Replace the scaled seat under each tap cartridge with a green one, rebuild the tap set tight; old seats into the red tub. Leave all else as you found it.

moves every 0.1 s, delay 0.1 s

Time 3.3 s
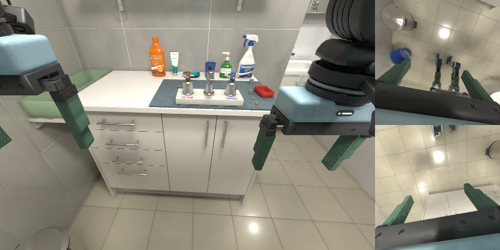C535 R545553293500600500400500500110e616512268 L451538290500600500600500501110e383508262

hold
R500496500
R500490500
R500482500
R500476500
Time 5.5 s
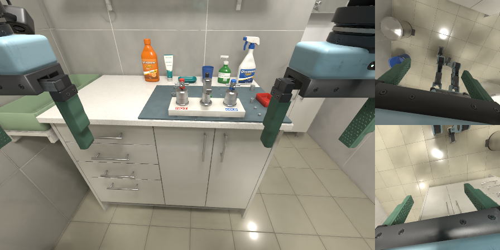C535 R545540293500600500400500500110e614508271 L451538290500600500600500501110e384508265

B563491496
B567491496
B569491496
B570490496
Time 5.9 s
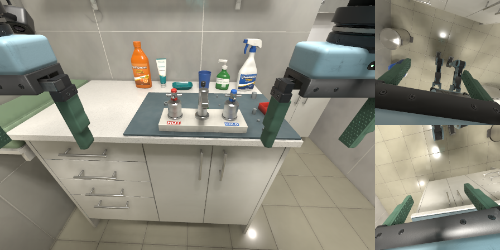C535 R545540293500600500400500500110e614508272 L451538290500600500600500501110e384508266

B570490496
B569490495
B568490495
B566491496
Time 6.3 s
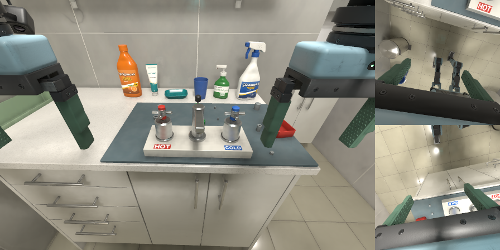C535 R545540293500600500400500500110e615508271 L451538290500600500600500501110e384508266

B564491497
B561491496
B557492496
B552493497
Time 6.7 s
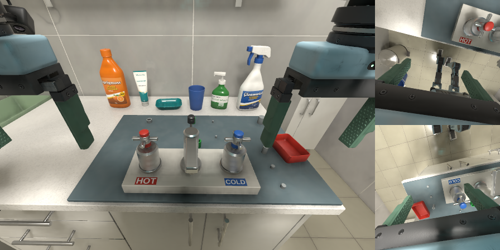C535 R545540293500600500400500500110e614508270 L451538290500600500600500501110e384508265

B547494497
B541494497
B535495498
B529496499
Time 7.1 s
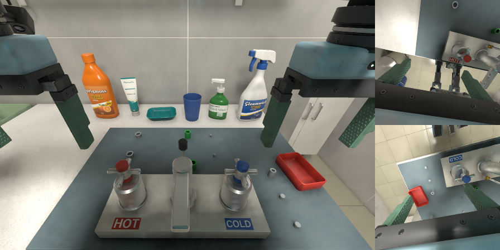C535 R545540293500600500400500500110e614508269 L451538290500600499600500501110e383508263

B522497499
B515498499
B508499499
hold
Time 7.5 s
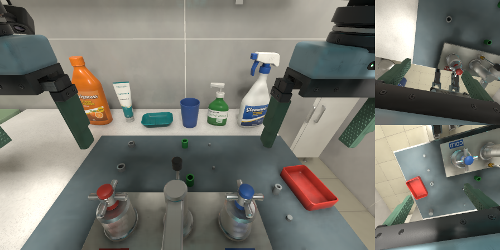C535 R545540293500600500400500500110e614508267 L451538290500600499600500501110e383508261

hold
hold
hold
hold
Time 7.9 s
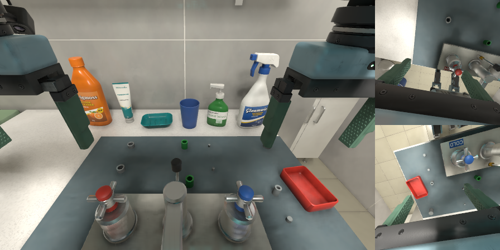C535 R545540293500600500400500500110e614508268 L451538290500600500600500501110e383508262

hold
hold
R496502498500507500460 L503502498500507500460
R491504496500514500460 L507505497500514500460
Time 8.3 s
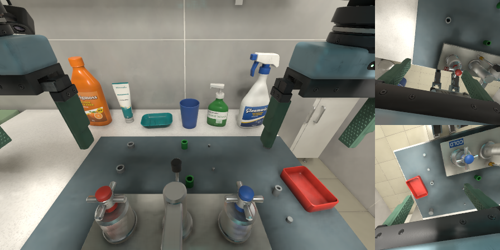C535 R545540293500600500400500500110e614508268 L451538290500600500600500501110e383508262

R487507494500517500460 L511508496500517500460
R483509492500517500461 L514510494500517500460
R479511490500517500500 L517513492500517500470
R476512489500517500500 L520514491500517500500e510500510
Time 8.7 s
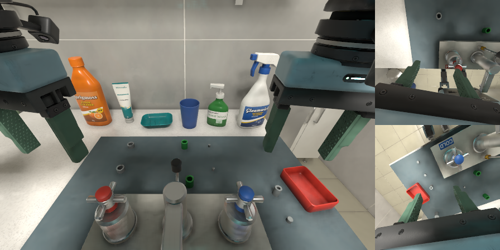C535 R539543290501600500404500527053e609505269 L457541288500600500597500474058e386510266

R475512488500517501500e485499511 L521515491500517500500e512499510
R475512488500517501500e484501512 L521515491500517500500
R478512490500517500500e484501511 L519513493500517500500
R481509491500517500500e486501510 L515511494500517500500
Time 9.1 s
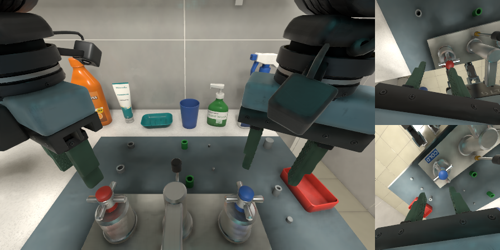C535 R528549285500600500414500551050e602504274 L466548284500600500587500450050e392510271

R486507493500517501500e490501507 L511508495500517499500
R490505495500515501500e493502506 L508506496500515500500
R495503498499509500500e495502504 L505503498500509500500
Re499501501
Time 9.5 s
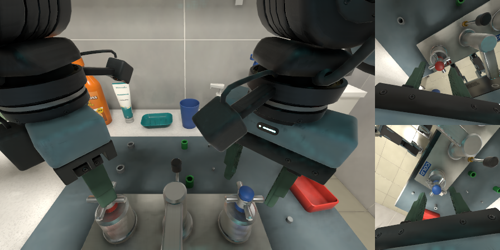C535 R522552282500600500428500569050e598505277 L470552282500600500572500431050e394512274

R500500500500501500500 L500500500
hold
hold
R496497500500500508460 L500508500
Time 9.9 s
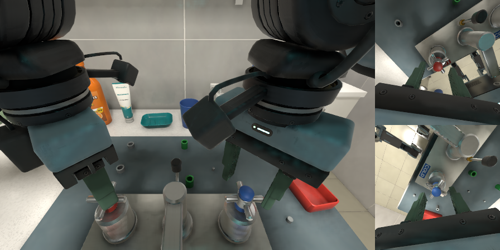C535 R522552282500600500429500571050e598505277 L471551282500600500572500430050e394512274

R491494500500500515460 L500517499
R486493500500500517460 L501518499
R481495500500500517470 L500515500
R474496500500500517500 L499512500
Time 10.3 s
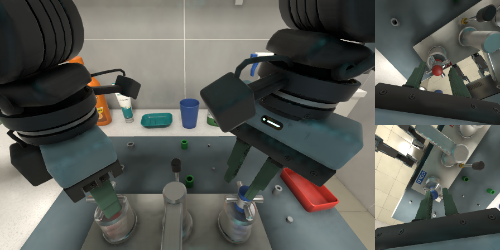C535 R517549282480598500431486571008e604510276 L471558281500600500572500430050e394515275

R471498499500500517500 L500508500500500500472
R470499499501500517500e502509504 L500504500
R471500499500500518500e502509503
R474500499500500518500e503515505
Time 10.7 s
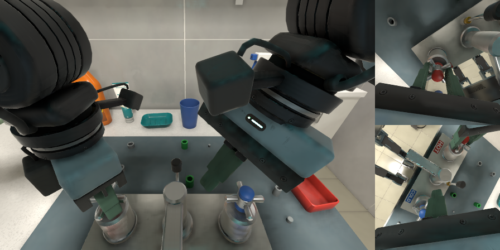C535 R505549281455589500437468571000e605514278 L471561281500600500572500430031e394516276

R478500500500500517500e505518505
R482499500500500517500e510518502
R487500500500500516500
R493503500500500510500
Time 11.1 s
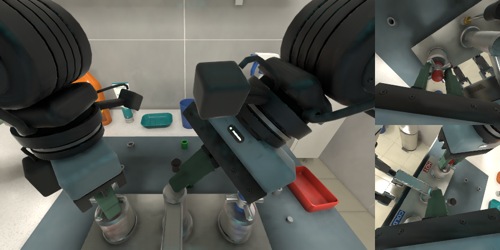C535 R496549281434575500447453571000e608522280 L471561281500600500572500430031e394516276

R497508500
R498509500
R498507500500500500500 L500499500
R498507500 L500494500
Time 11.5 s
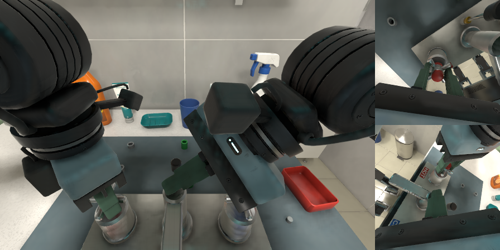C535 R494550281429570500450449570000e609524280 L471561281500600500572500430031e393516276

L499487501e501491496
L499479501
L499479500
L500490500
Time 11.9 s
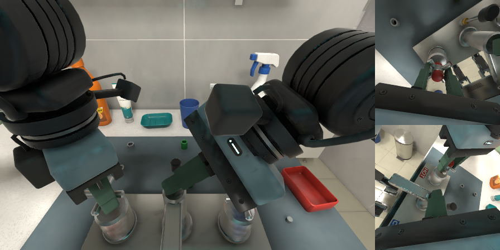C535 R494551281429570500450449570000e609524280 L470555282500600500572500431031e394513275

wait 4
L499500501
hold
hold
hold
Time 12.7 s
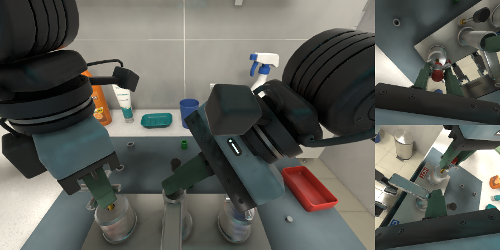C535 R494550281428570500450449570000e609524280 L471553282500600500572500430031e394513275

R499499500 L491499501500494500500
R501493500499500498540 L482499501500488500500
R504490500500500492540 L472506500500486500500
R509492499500500486540 L465516499500486500500e468513479
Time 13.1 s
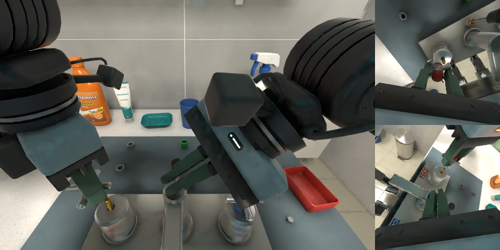C535 R495548281432574500448452571019e608522280 L463554282500600500581500441031e388515270

R514494499500500483531 L463525499500486500500e466518477
R520497500500500482500 L466530500500486500500e469522478
R527499501500500483500 L472535500500486500500e474523480
R531500500500500483500 L477536500500486501500
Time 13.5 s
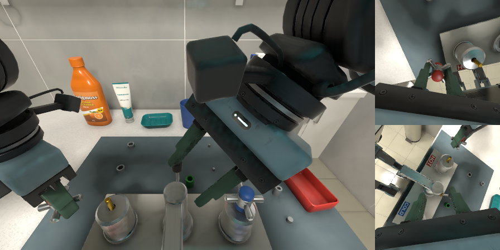C535 R504546281454589500437467571050e605513278 L449567281500600500592500460031e374524261

R533502500500500483500e501487492 L484535500500486501500
R532505500499500482500e500487493 L490532500500486500500
R528507501499500482500 L496527500500488500500
R523508500500500483500 L499522500500491500500
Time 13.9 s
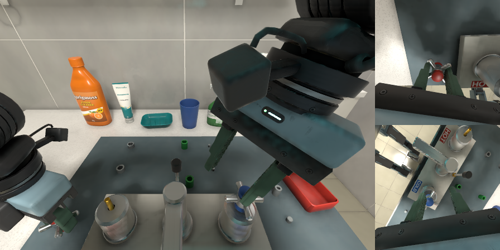C535 R517548281478598500431485571050e605509276 L443582281500600500598500480031e370531257

R517508500500500483500 L500516500
R511508500500500484500 L500511500
R505505500500500490500
L500502500501499500500
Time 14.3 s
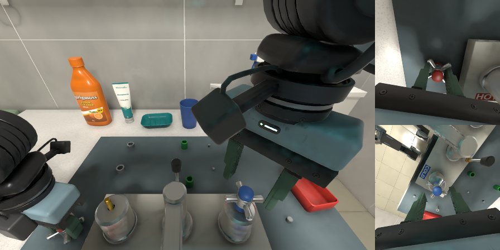C535 R523551281500600500429500571050e599506277 L444586281500600500599500483031e370533258

hold
L500502500500500500500
L500502500500501500513
hold
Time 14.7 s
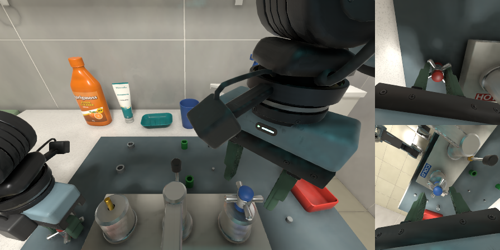C535 R523551281500600500429500571050e599505277 L443586281500600500599500484039e369533258

L500501500500500499500
L500500500
L500498500500500500500
L500489500
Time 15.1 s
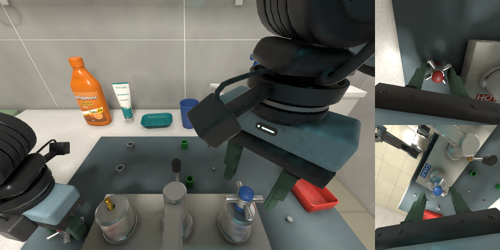C535 R523551281500600500429500571050e599505277 L443587281500600500599500484044e369534257

R500501500 L501477500499500499500
R500509500 L508464500497500495500e502485498
R500517501 L516456499495500490500e502484498
R501519501 L527456498494500486500e507486504
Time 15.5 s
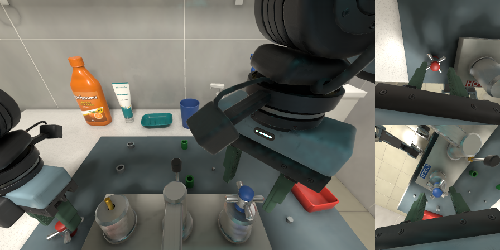C535 R523555281500600500429500571050e599507278 L447572281508600496598491484044e370528257

R500517500 L536460498493500484460e512488511
R500514500 L544466498492500484460e516489517
R500510500500500500472 L549472497492500484460e519491520
L552478497493500484473e520494521
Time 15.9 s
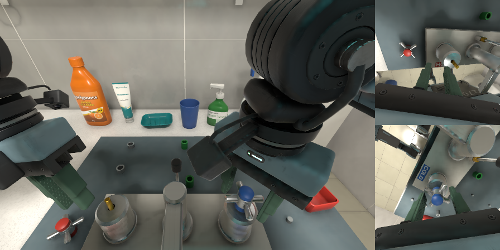C535 R523561282500600500429500571046e600510279 L466556280531594485593467487013e377523263

L553482498493500483500e521499522
R500500500 L554486498493500483500e523502523
L552490498493500484500e522505522
L543493498492500484500e515511517
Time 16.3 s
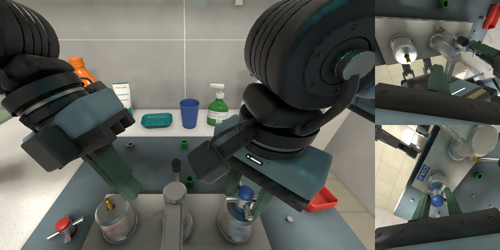C535 R523561282500600500429500571031e600510279 L489550279553581476582444492000e386523273

L532496498493500484500
L517502499496500490500
L506509499
L502510500500500499500
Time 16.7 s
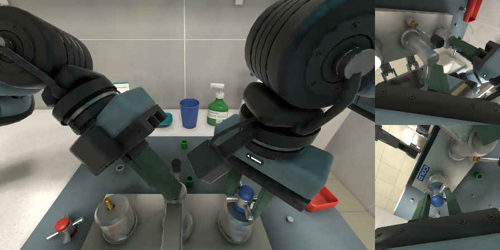C535 R523561281500600500429500571031e600510279 L498550279564571471573432496000e389528277

R500499500 L501507500
R501493500 L501508500
R501486501
R501480500
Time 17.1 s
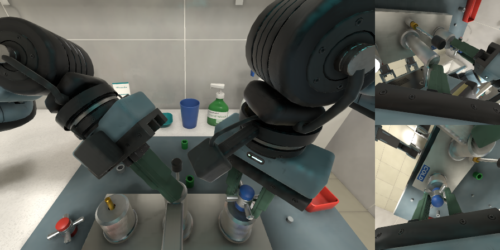C535 R523558282500600500429500571031e600509278 L498550279565570471572431496000e388529277

R500483501e498490495
R500490501
hold
hold
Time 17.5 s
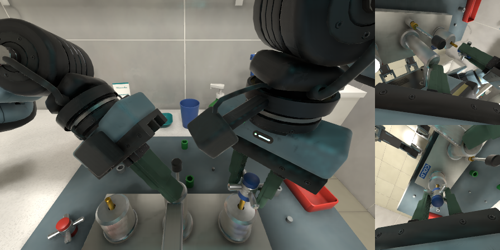C535 R523554282500600500429500571031e600506277 L498550279566570471572431496000e388529277

hold
hold
hold
R501501501
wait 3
L500500500
L499493501500500503540
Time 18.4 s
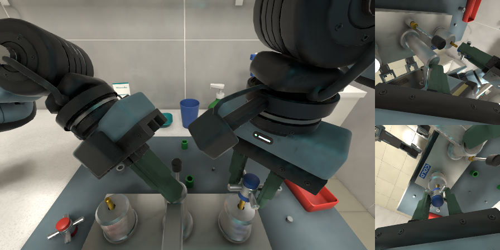C535 R523554282500600500429500571031e600506277 L498550279565570471572431496000e388529277

L496489501503500508540
R500499501500501500500 L492490501506500513540
R501498507500507500500 L486493501508500515540e507473495
R502498516500514500500 L479498502507500516539e503476492
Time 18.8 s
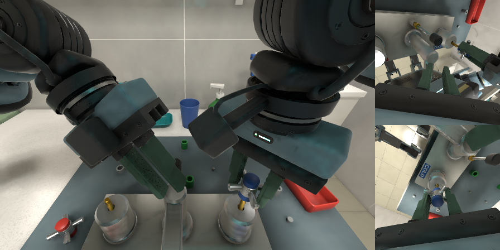C535 R523554282500600500431500572031e599506277 L496546279555580475581442492036e392520276

R502506528500518500500 L471505503507500516500e496484490
R502516536500518500500 L466512503507500515500e492491489
R502524538500518500500 L466517503507500515500e492494490
R503529536501518500500 L469521502507500516500e494494492
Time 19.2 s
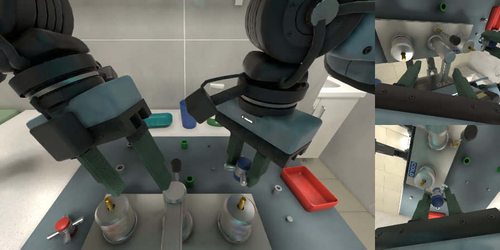C535 R524558295500600499452501588031e599509279 L483549280534593485592464487068e389515272

R503534531501518500500 L474523502507500516500
R503537526500517500500 L480523502507500516500
R502536519500517500500 L486519502507500516500
R501533511501518500500 L492514502507500514500
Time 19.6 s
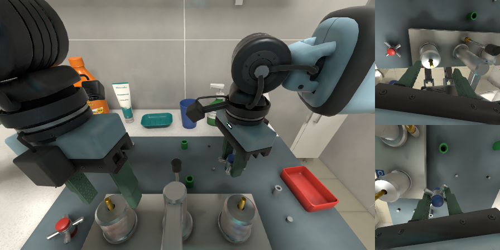C535 R525573308500600499477501597031e598517283 L472559281511599495598489484068e390512271

R500529505501516500500e498507504 L496507501505500509500
R500524502500513500500 L499502500
R499517501500507500500
R499512500500502500500
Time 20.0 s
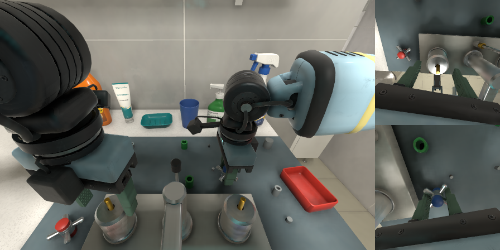C535 R525586310500600500499500600031e597520285 L470562281500600500599500484068e393511272

R500506500
hold
hold
hold
hold
